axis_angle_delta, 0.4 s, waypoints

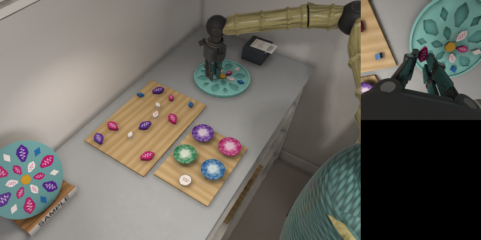R 780 -394 899, 0 0 -100, -36 -93 0, 22. Base. Camera 142 542 1823, 45 -51 -74, -75 -66 0

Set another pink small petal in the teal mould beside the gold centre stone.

position: -3.0 -5.4 -3.4; rotation: -0.01 0.01 -1.00 19.7; gripper: 0.0
base: 0.0 0.0 0.0
